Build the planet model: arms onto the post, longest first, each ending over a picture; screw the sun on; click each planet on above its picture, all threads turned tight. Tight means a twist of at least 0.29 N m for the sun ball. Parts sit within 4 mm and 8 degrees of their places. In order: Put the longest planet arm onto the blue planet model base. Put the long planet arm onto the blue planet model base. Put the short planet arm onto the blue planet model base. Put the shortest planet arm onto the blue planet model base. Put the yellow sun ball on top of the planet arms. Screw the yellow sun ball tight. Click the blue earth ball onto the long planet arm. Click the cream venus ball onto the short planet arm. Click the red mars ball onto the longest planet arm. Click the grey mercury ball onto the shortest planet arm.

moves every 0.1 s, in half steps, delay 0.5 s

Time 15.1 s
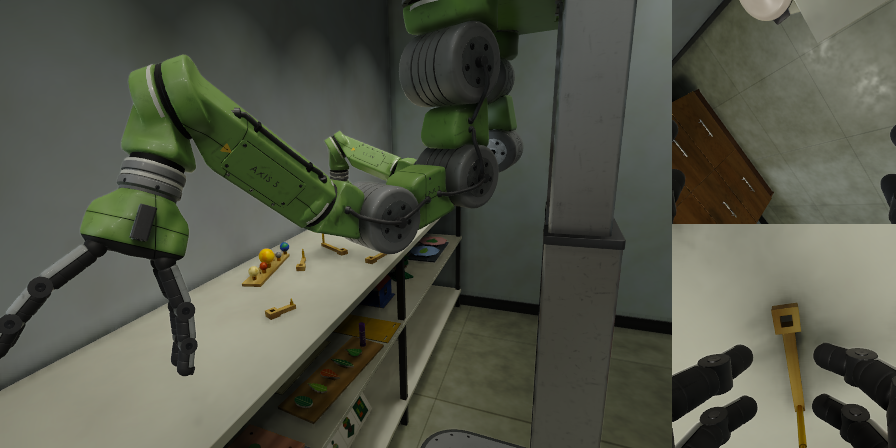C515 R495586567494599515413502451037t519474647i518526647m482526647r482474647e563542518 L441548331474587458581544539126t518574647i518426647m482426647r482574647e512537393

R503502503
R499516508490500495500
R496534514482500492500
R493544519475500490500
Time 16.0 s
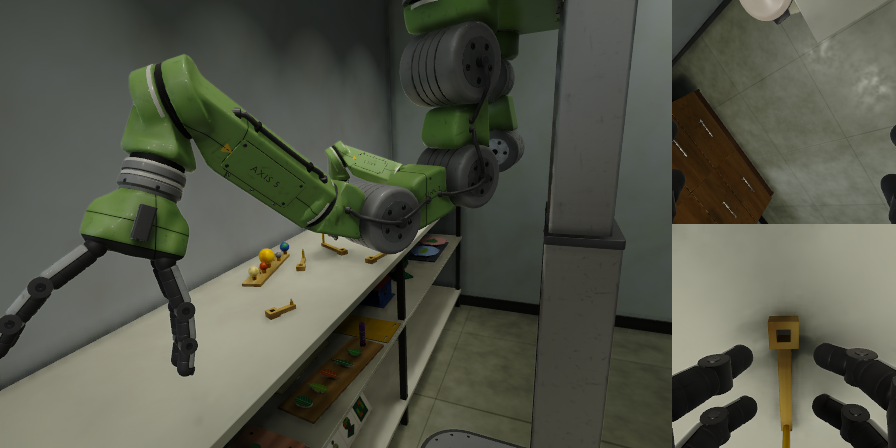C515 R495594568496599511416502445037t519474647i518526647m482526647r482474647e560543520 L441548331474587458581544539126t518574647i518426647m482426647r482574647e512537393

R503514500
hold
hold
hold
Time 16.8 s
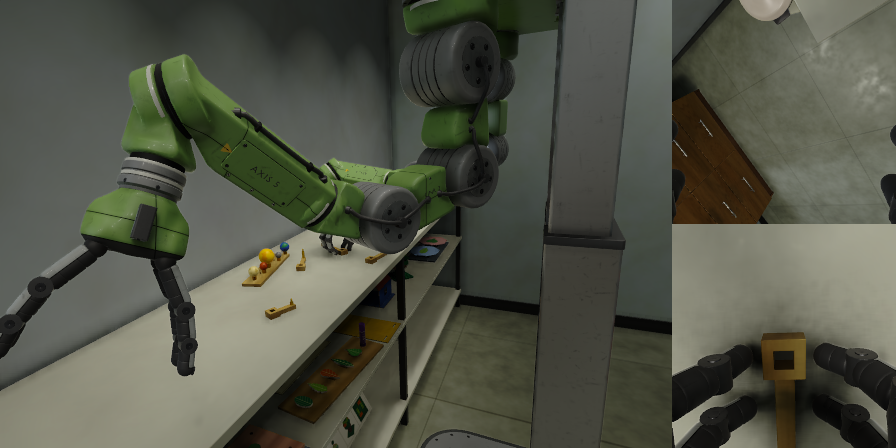C515 R494606570500600500416500445037t519474647i518526647m482526647r482474647e556544524 L441548332474587458581544539126t518574647i518426647m482426647r482574647e512537393

Rt500509500i500491500m500491500r500509500
R501500501t500509497i500486496m500486496r500514496
Rt500520490i500469485m500471486r500528486
Rt500531482i500456471m500460473r500540473
Ri500458474m500466478r500534478
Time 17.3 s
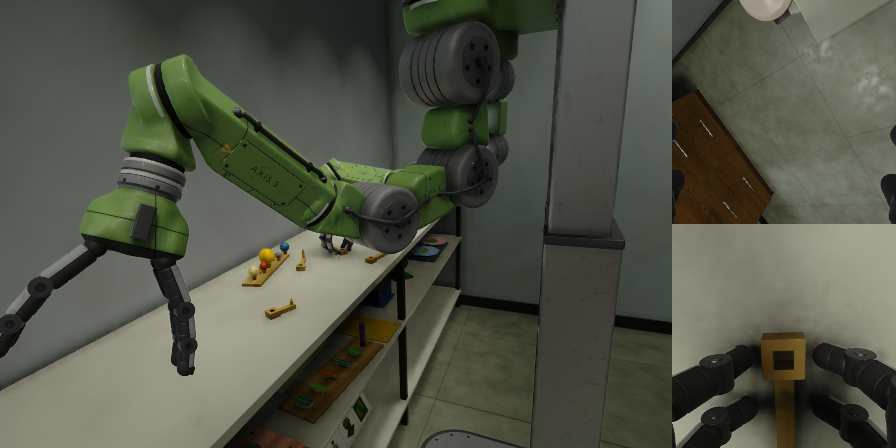C515 R494606570500600500416500445027t519479647i518522647m482522647r482478647e556544524 L441548332474587458581544539126t518574647i518426647m482426647r482574647e512537393

Ri500458473
Rt500530483i500457472m500466477r500534478
Ri500456472m500465477r500535477
hold
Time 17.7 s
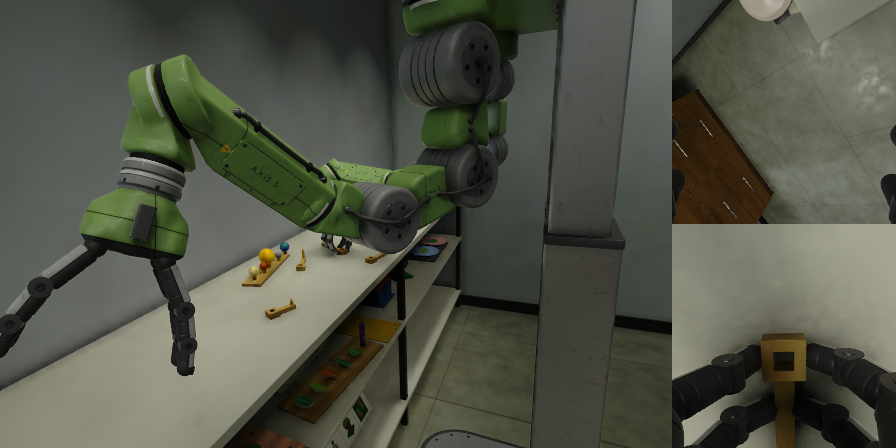C515 R494606570500600500416500445020t519483646i518518646m482512644r482489644e556544525 L441548332474587458581544539126t518574647i518426647m482426647r482574647e512537393

R503496500t500531482i500456470m500464476
R503486500
R503474500
R502456506501498501500
R505442512500494500500
R510430526500488500500
R515424541500484500500
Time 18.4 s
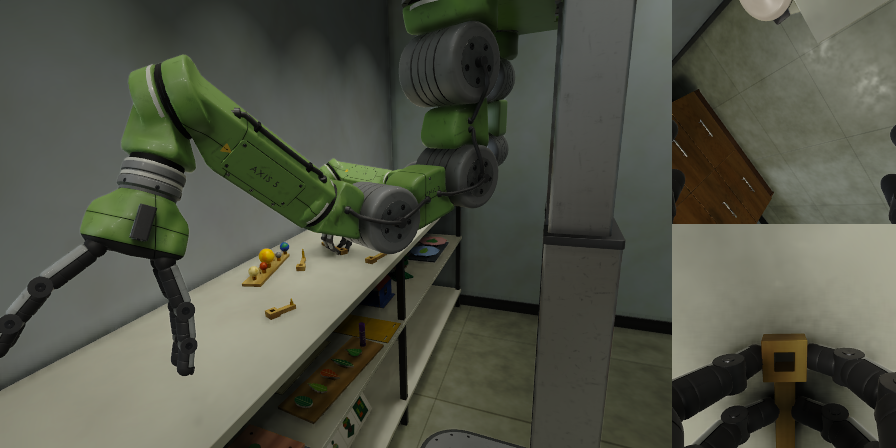C515 R494605570500600500416500445019t519483645i518518646m482511644r482489644e556544524 L441548332474587458581544539126t518574647i518426647m482426647r482574647e512537393

R519424555500478500500
R520430562500474500500
R519438561500476500500
R517450549499480499500e492454531 Le500502500
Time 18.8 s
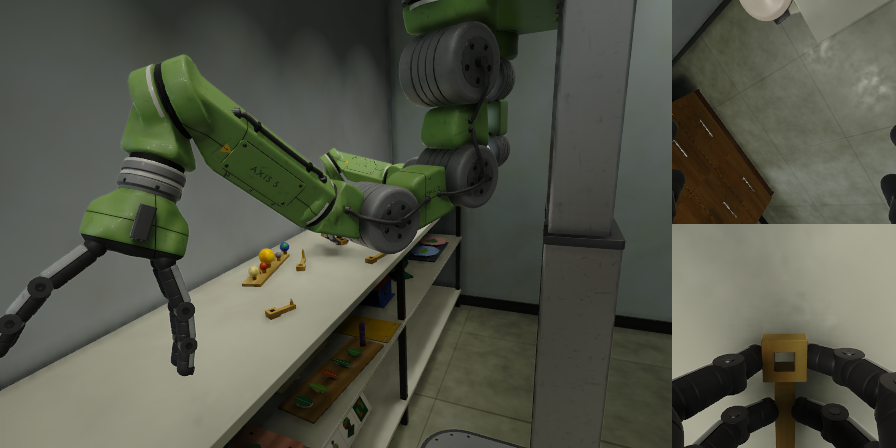C515 R494594572500600500419500442019t519483645i518518646m482511644r482489644e556540526 L441548332474587458581544539126t518574647i518426647m482426647r482574647e512537393

R510470529500488500500e495468518 Le500504500
hold
R503500500501500499500
hold
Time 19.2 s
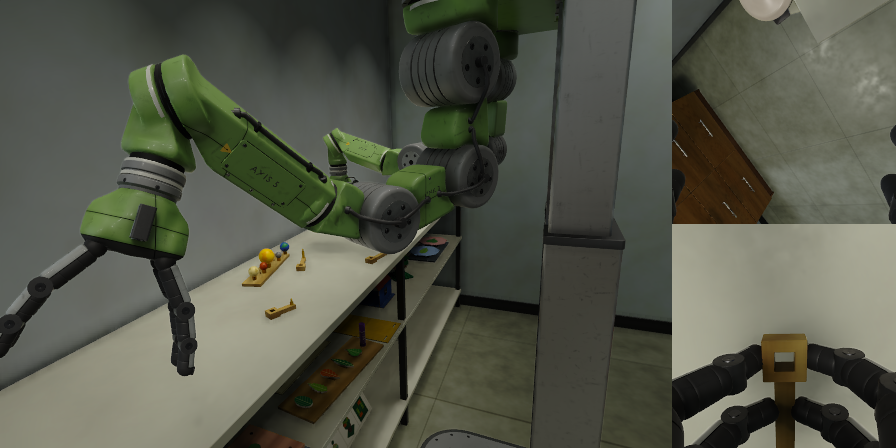C515 R498582582499600500428500430019t519483645i518518646m482511644r482489644e555533530 L441548332474587458581544539126t518574647i518426647m482426647r482574647e512537393

hold
hold
hold
hold
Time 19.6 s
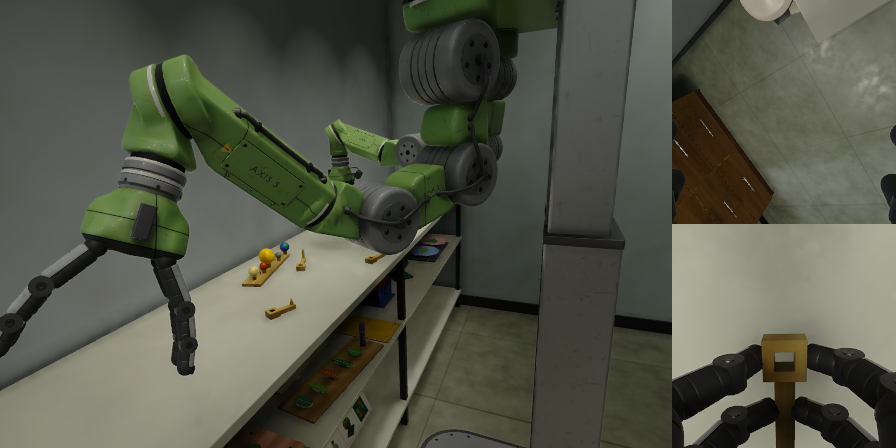C515 R499577588500600500433500425019t519483645i518518646m482511644r482489644e554527535 L441548332474587458581544539126t518574647i518426647m482426647r482574647e512537393

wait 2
B500498500
B500491500
B500480500
B500469500
B501459500
B501451500
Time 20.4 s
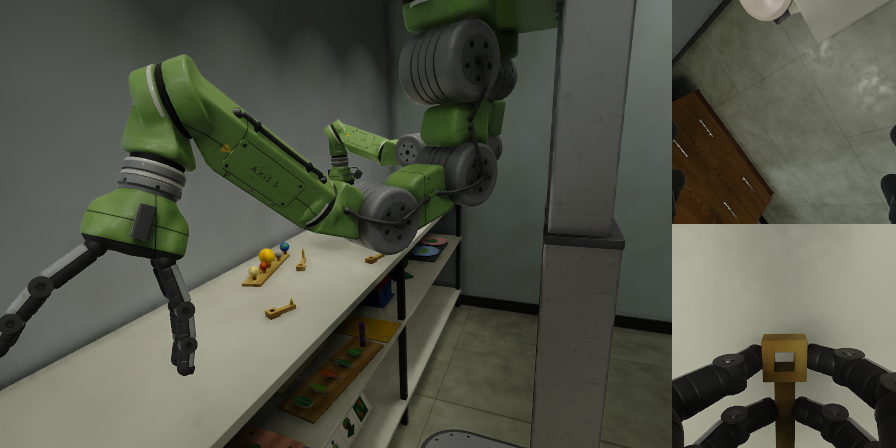C515 R499577588500600500433500426019t519483645i518518646m482511644r482489644e554527535 L441548332474587458581544539126t518574647i518426647m482426647r482574647e512537393

B501444500
B500438500
R500498497i500455469m500465477 B500434500
B501432501
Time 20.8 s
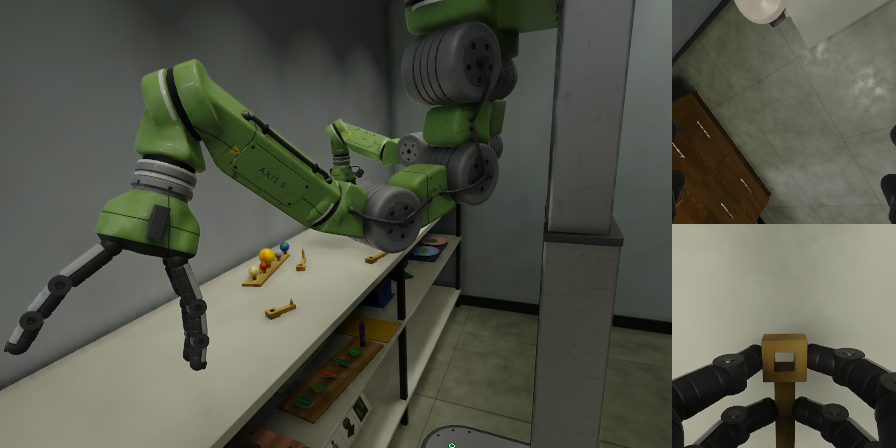C515 R503576595501600501433501426019t519483645i518518646m482511644r482489644e559527545 L445549339474587458581543539126t518574647i518426647m482426647r482574647e517537403

B501431500
B501432500
B500435500
B501440500
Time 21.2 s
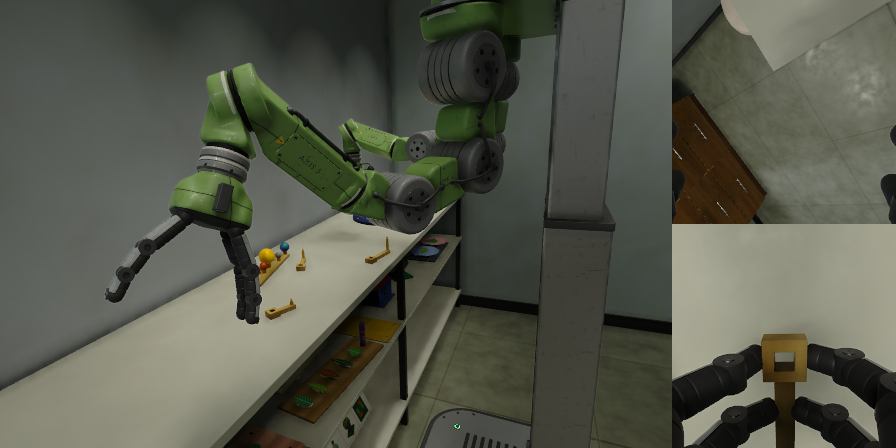C515 R512577614500600500433500426019t519483645i518518646m482511644r482489644e567527561 L454548358474587458581544539126t518574647i518426647m482426647r482574647e525537419

B501446500
B501454500
B500463501
B500472500
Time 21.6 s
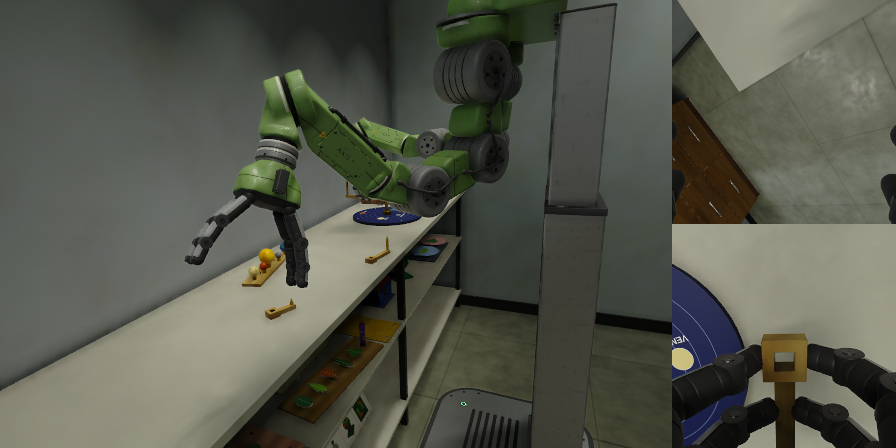C515 R526577642500600500433500426019t519483645i518518646m482511644r482489644e582527592 L468548386474587458581544539126t518574647i518426647m482426647r482574647e540537450

B500483500
B500493500
hold
hold
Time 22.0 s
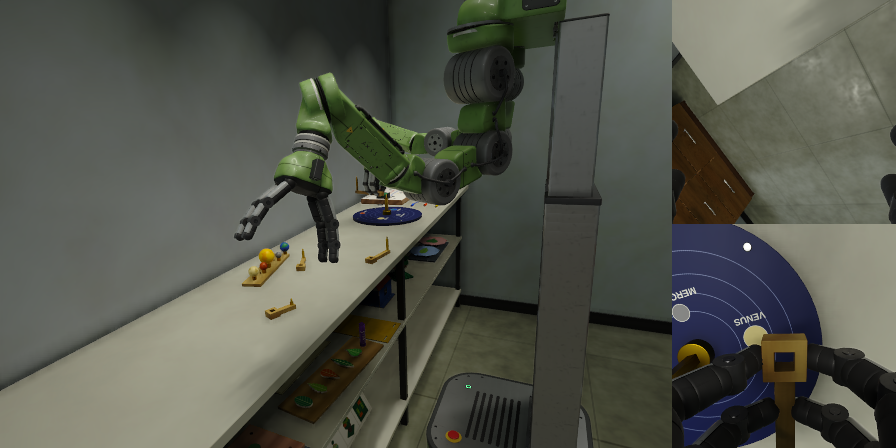C515 R535577660500600500433500426019t519483645i518518646m482511644r482489644e590527606 L477548404474587457581544539126t518574647i518426647m482426647r482574647e547537464

hold
hold
Rt499531482r501534478
hold
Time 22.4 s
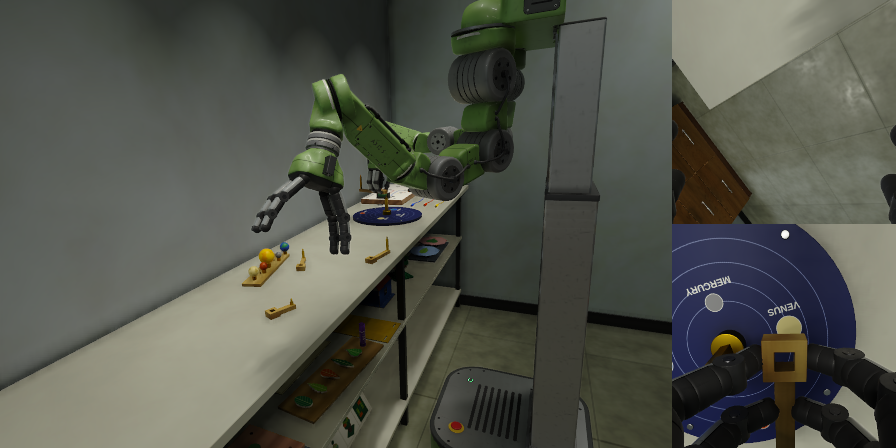C515 R539577667500600500433500425019t519483645i518518646m482511644r482489644e593527613 L481548411474587457581544539126t518574647i518426647m482426647r482574647e551537471

hold
hold
R501498501500498500500
R507496520500490500500
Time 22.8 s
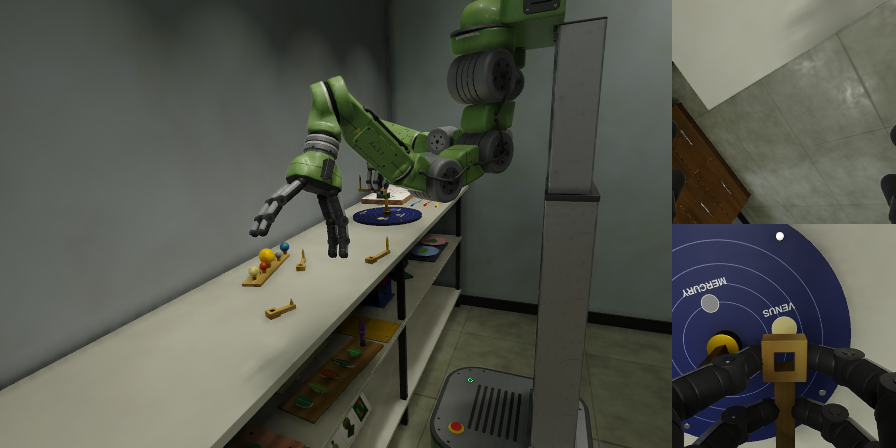C515 R538577666500600500433501425019t519483645i518518646m482511644r482489644e593527613 L481548410474587458581544539126t518574647i518426647m482426647r482574647e551537471

R515494541500482500500
R519492558499474501500
R520496562499472501500
R519500558501474501500
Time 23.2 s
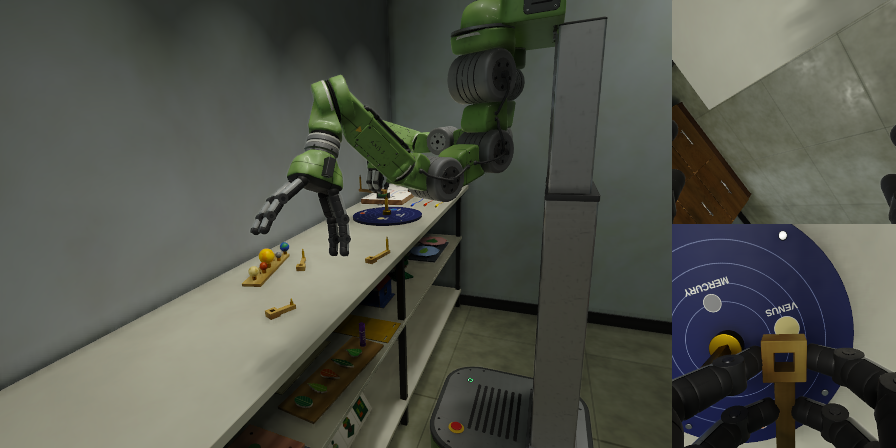C515 R538577666500600500433500425019t518483645i518518646m482512644r482489644e593527613 L481548410474587458581544539126t518574647i518426647m482426647r482574647e551537471

R514504543501480501500
R510502523
R504500507501496501500
R501498499
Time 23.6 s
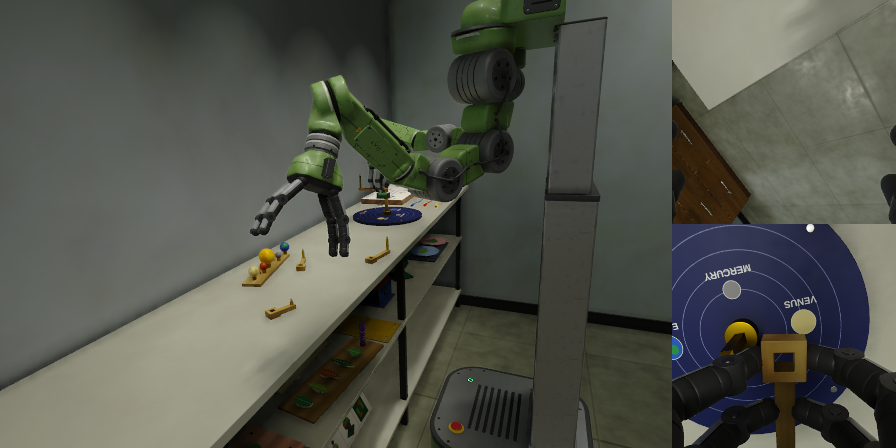C515 R541576675500600499445500417019t518483645i518518646m482512644r482489644e592523620 L481548410474587458581544539126t518574647i518426647m482426647r482574647e551537471

hold
hold
hold
R503514503
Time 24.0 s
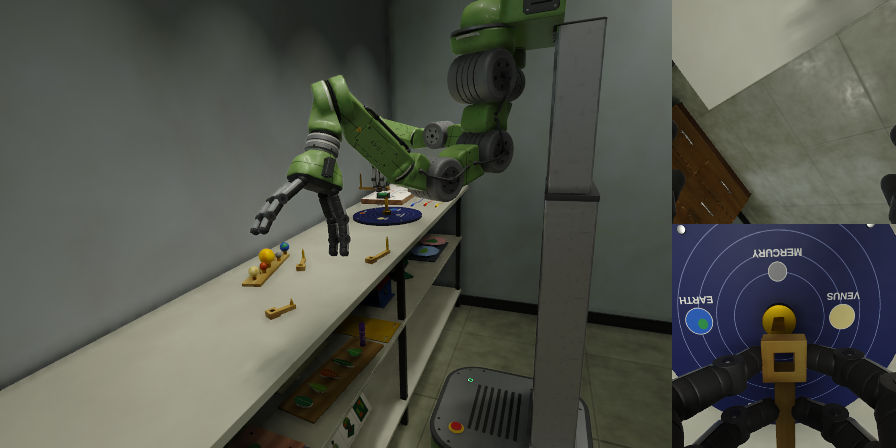C515 R543577682500600499454499411019t518483645i518518646m482512644r482489644e592522623 L481548410474587458581544539126t518574647i518426647m482426647r482574647e551537471

R502530506500500497500
R504534504
R501530501
R503532500
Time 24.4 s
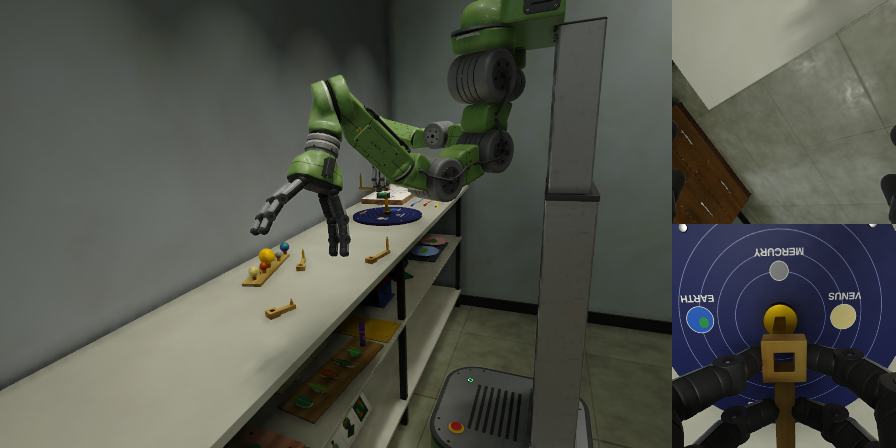C515 R543577682499600500455500411019t518483645i518518646m482512644r482489644e592522623 L481548410474587458581544539126t518574647i518426647m482426647r482574647e551537471

R503536497
R504542499
R501548499i500455468m500465478r500534479
R503548500
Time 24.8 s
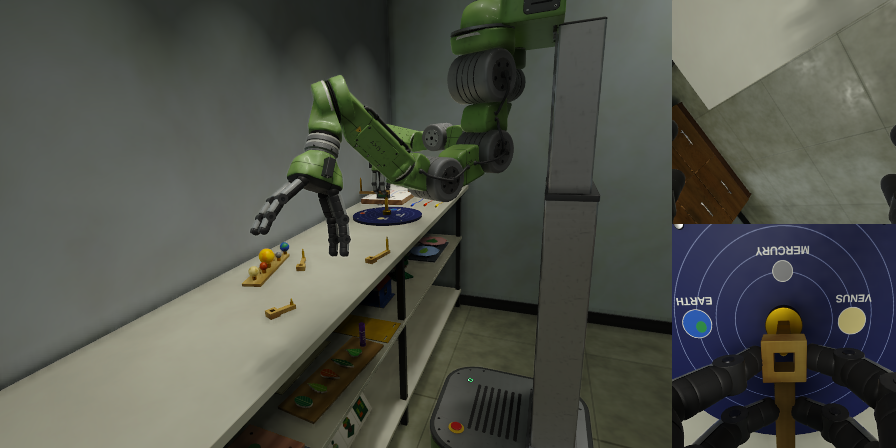C515 R543583683501600500455500411019t518483645i518518646m482512644r482489644e592525624 L481548410474587458581544539126t518574647i518426647m482426647r482574647e551537471

R501544499
R503534500
R501524499
R503510500
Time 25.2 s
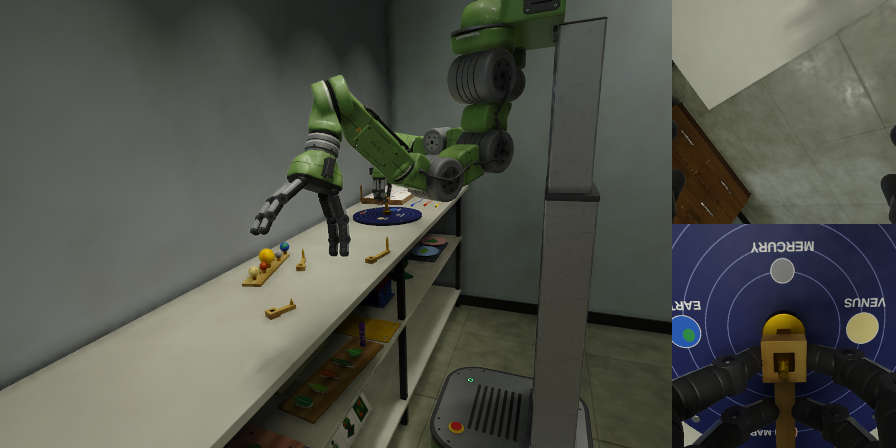C515 R543590683501600500455500411019t518483645i518518646m482512644r482489644e592528624 L481548410474587458581544539126t518574647i518426647m482426647r482574647e551537471

hold
hold
Rt501525487i500464479m500473485r500526485
R501498499t500509497i500486495m500490496r500510496
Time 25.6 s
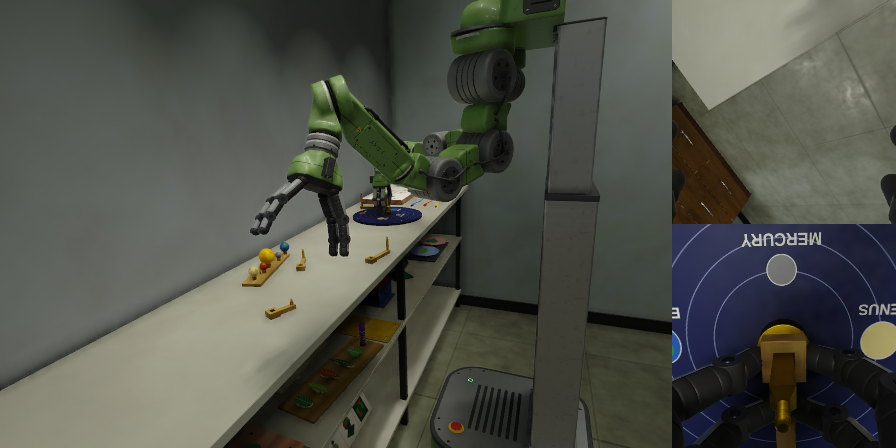C515 R543599683501600500455500411019t518483645i518518645m482512644r482489644e592532624 L481548410474587458581544539126t518574647i518426647m482426647r482574647e551537471

Rt500499500i500500501m500500501r500500501
Ri500501500m500501500r500499500
Rt500499500i500501500m500501500r500499500
Rt500499499i500502499m500502499r500499499
R503498500t500495500i500505500m500508500r500493500
R503498500t500492500i500507500m500512501r500488501
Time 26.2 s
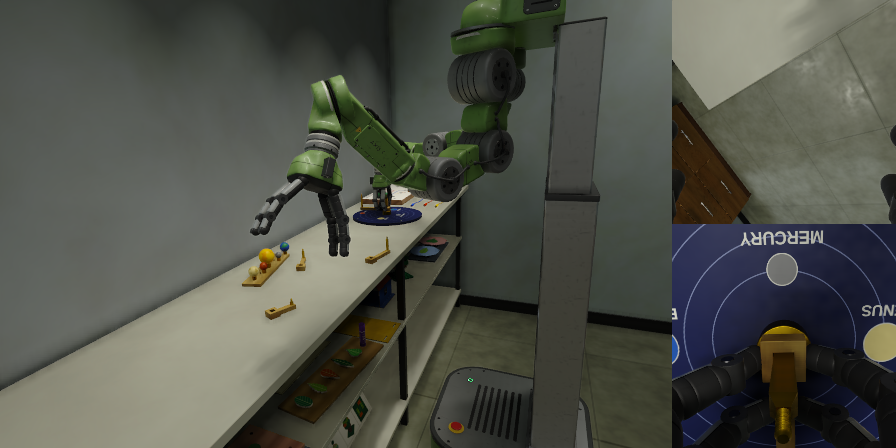C515 R543599683501600500455500411021t518481646i518519646m482513645r482488644e592532624 L481548410474587458581544539126t518574647i518426647m482426647r482574647e551537471

Rt500494501i500505501m500510502
Rt500498501r500493502
R501490499m500503501
R501476499
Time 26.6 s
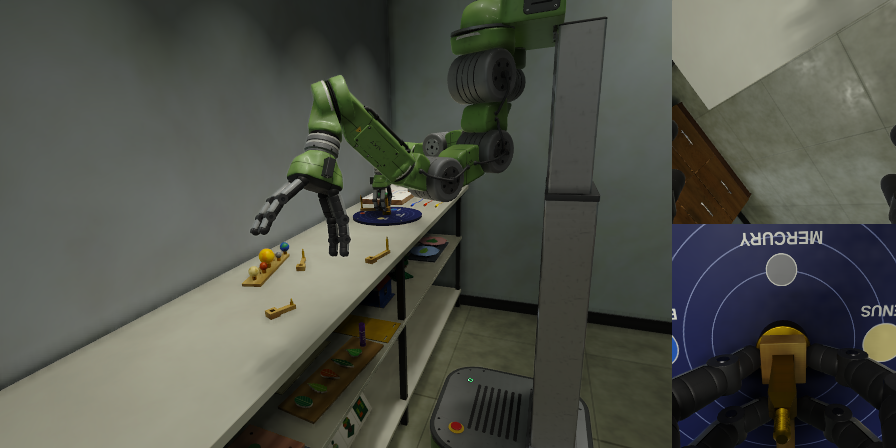C515 R543599683501600500455500411025t518479646i518521646m482515644r482486644e592532624 L481548410474587458581544539126t518574647i518426647m482426647r482574647e551537471

R501454499r500499500
R503434500
R496422493501498501500e499464496 Le499502501
R490422480505494503500
